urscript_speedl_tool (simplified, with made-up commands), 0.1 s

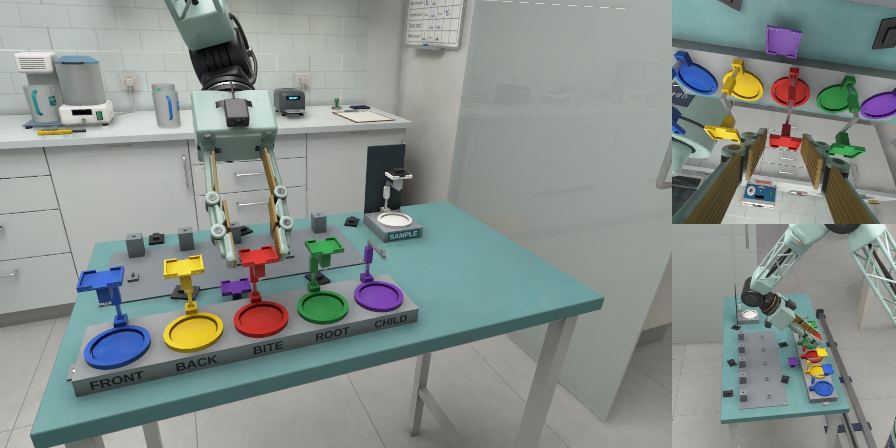R -106 267 520, 25 67 -70, 94 1 34, 58. Base. Camera 411, 1 41 91, 100 -2 0

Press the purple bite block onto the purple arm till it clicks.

speedl(in_tool([-0.003, -0.001, -0.004, 0.00, 0.00, 0.00]), a=5)
rq_move(171)
set_base([0.000, 0.000, 0.00])
